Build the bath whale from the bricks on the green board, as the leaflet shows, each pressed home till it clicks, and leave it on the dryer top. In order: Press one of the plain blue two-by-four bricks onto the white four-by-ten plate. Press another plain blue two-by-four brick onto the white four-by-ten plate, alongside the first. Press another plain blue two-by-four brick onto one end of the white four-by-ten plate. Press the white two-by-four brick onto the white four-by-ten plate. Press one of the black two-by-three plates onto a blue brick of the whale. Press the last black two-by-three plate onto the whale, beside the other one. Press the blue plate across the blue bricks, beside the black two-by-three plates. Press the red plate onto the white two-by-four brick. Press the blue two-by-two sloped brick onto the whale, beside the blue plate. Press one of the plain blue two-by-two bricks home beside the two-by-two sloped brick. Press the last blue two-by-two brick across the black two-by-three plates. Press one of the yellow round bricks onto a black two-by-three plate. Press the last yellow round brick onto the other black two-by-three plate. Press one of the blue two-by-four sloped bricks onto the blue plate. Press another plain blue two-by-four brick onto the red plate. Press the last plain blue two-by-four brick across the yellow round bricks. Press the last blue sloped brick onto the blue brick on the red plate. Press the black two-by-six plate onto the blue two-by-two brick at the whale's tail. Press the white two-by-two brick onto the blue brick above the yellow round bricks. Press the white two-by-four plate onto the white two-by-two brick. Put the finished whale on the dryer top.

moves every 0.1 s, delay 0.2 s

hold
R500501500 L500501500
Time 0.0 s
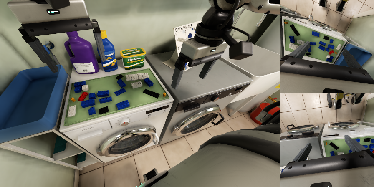C547 R542556314500600500409500458110e610507292 L461538311500600500409500458110e410496262 E475547

R500503500e500504500 L500504500e500504500
R500505500 L500505500
hold
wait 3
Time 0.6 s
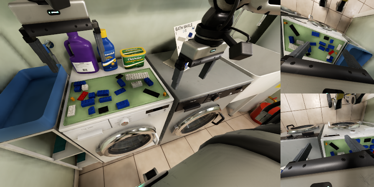C547 R542557314500600500409500458110e610507292 L461538311500600500409500458110e410496262 E475547

B500500496
B500500490
B500500484
B500500479
B500500473
B500500467
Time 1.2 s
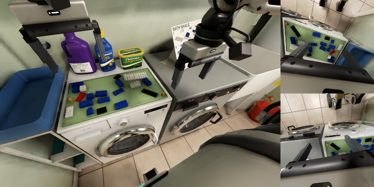C547 R542557314500600500409500458110e611507291 L461538311500600500409500458110e410496263 E475547

R501500500 B500500461
B500500456
L501500501 B500500451
B500500446
B500500441
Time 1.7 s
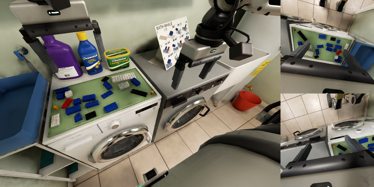C547 R542557314500600500409500458110e610507292 L461538311500600500409500458110e410496262 E475547

B500500437
B500500433
B500500429
B500500425
B500500422
